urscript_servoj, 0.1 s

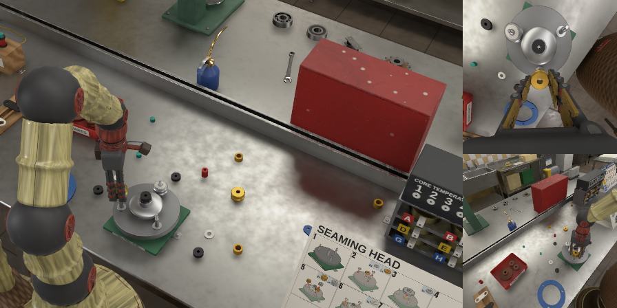R joints -35 -8 35 116 0 37 -98, 350 226 140, 0 0 -100, -74 -68 0, 40. Torso joints 268. Base. Camera -287 -689 1467, 52 44 -73, 68 -73 5
servoj([-0.6127, -0.1474, 0.6095, 2.0272, 0.0019, 0.6488, -1.7033])
rq_move(178)
set_torso([0.268])
set_base([0.000, 0.000, 0.0000])

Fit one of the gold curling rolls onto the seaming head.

servoj([-0.6091, -0.1487, 0.6114, 2.0300, 0.0023, 0.6451, -1.7071])
rq_move(194)
